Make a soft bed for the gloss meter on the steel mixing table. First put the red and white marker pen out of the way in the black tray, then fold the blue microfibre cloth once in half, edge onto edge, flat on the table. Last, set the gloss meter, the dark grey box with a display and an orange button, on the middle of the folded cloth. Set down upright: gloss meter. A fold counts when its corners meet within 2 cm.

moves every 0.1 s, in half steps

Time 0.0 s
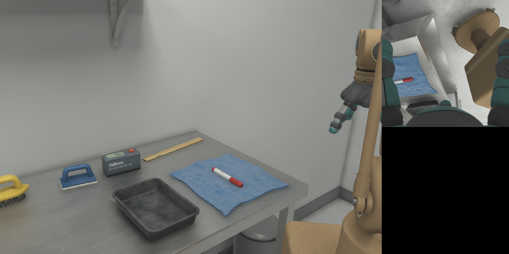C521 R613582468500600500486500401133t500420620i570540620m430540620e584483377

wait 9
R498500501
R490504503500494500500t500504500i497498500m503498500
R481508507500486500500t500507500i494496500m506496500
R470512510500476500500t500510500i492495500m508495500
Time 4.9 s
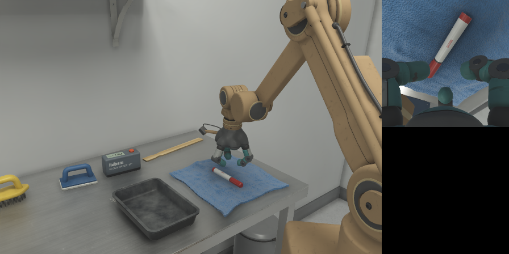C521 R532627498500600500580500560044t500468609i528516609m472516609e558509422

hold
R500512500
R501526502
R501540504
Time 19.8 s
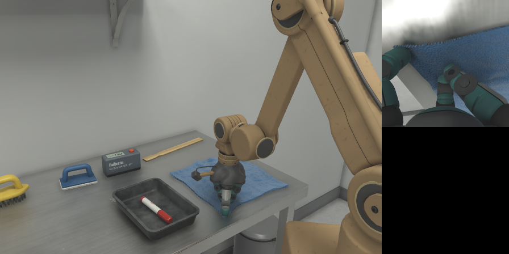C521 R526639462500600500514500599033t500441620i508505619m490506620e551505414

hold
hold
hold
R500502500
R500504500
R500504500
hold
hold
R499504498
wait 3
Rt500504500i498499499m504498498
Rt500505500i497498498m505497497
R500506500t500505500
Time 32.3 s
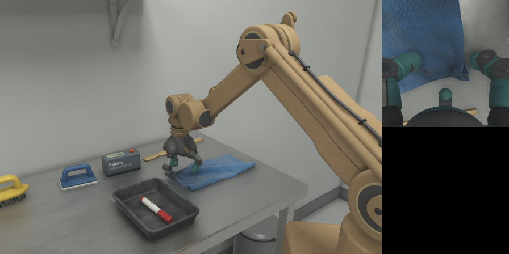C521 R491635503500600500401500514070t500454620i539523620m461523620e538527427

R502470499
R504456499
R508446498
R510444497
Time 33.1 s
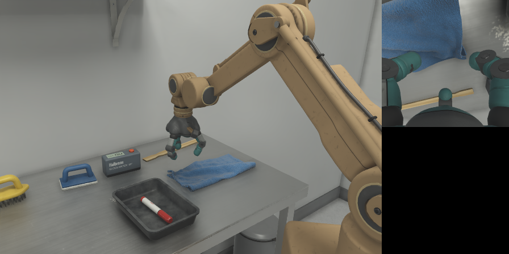C521 R493618502500600500401500514070t500454620i539523620m461523620e542517421

hold
R500498500
R500498500
R504500501500508500500
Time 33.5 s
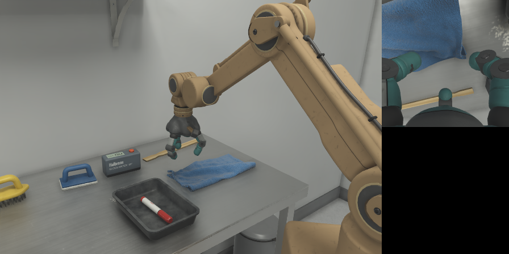C521 R493618502500600500401500515070t500454620i539523620m461523620e542517421

R512500505500522500500
R522500511500540500500
R533500516500558500500
R540500518500572500500
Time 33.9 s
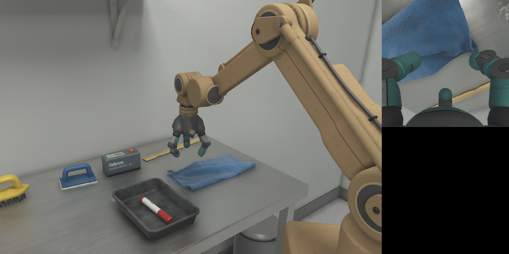C521 R498619505500600500412500547070t500454620i539523620m461523620e544517422

R543502520500580500500
R545502521500584500500
R545502521500584500500
R545502521500584500500
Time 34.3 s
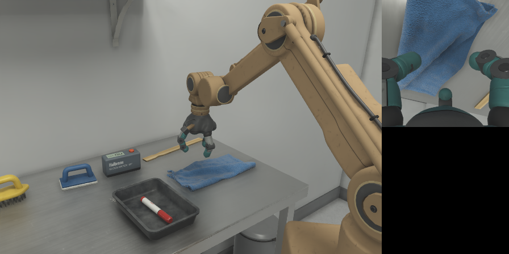C521 R508619510500600500455500589070t500454620i539523620m461523620e548517424

R545502521500584500500
R545502521500584500500
R545504521500584500500
R545506521500584500500
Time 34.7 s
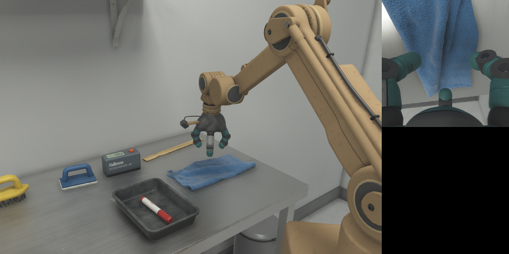C521 R517620514500600500516500599070t500454620i539523620m461523620e552517427

R543506522500584500500
R545506521499584498500
R545506521499584498500
R545506521502584499500
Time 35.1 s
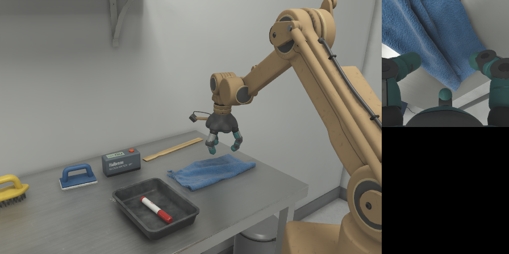C521 R526621518500600499565500576070t500454620i539523620m461523620e555519430

R543506522502584499500
R545506521500584500500
R545508521500584500500
R545508521500584500500
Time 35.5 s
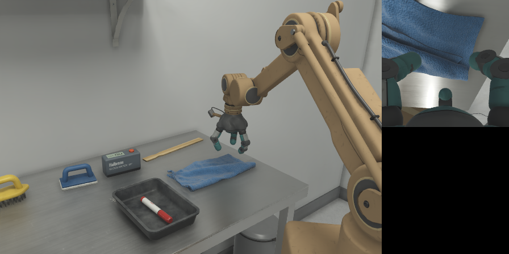C521 R536623524500600500599500516070t500454620i539523620m461523620e560521432

R545506521500584500500
R545506521502584499500
R543506522502584499500
R543506520500582500500
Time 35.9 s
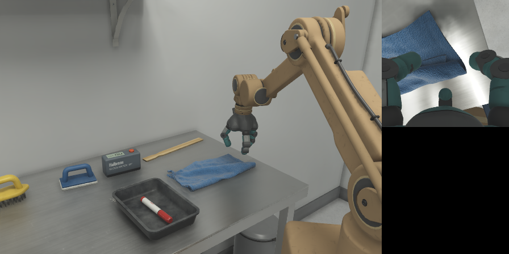C521 R546625528500600500589500455070t500454620i539523620m461523620e564523435

R540506518500576500500
R533504516499562498500
R524502512499546498500
R514502507500528500500
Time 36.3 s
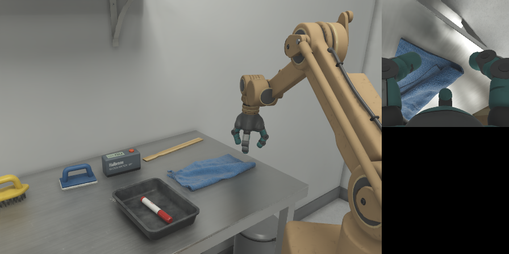C521 R552626532500600499563499423070t500454620i539523620m461523620e567526437

hold
R502500499502502499500
hold
R499498498500500500500
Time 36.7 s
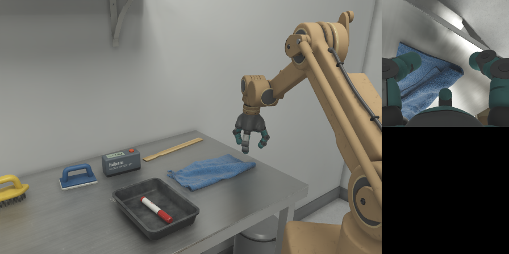C521 R552626532500600500561500421070t500454620i539523620m461523620e567526437

Rt500486500i493496502m507496502
hold
R500500500
Ri493496501m507496501
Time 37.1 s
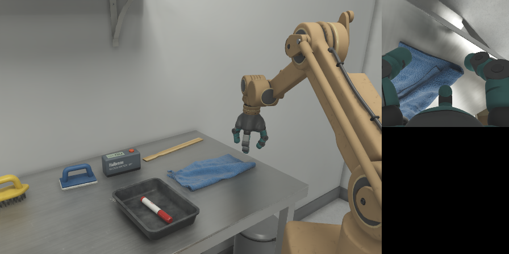C521 R552626532500600500561500421070t500442620i533519622m467519622e567526437

Ri493496501m507496501
Ri493496501m507496501
Ri493496500m507496500
Ri493496500m507496500
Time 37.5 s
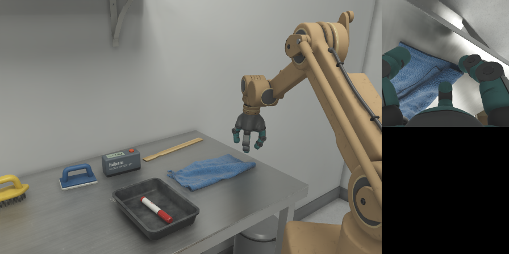C521 R552626532500600500561500421059t500441620i526515623m474515623e567526437

Ri493496500m507496500
Ri493496499m507496499
Ri493496499m507496499
Ri493496499m507496499
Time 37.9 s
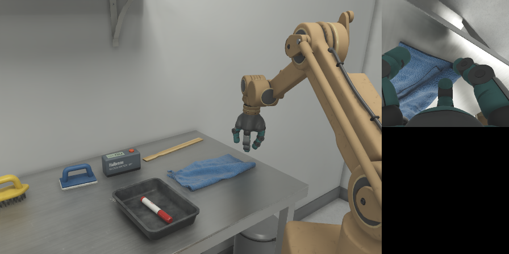C521 R552626532500600500561500421048t500441620i519511623m481511623e567526437

Ri493496498m507496498
R498498499500490500500i493496498m507496498
R496498499500474500500i493496498m507496498
R491500498500452500500i494496497m506496497
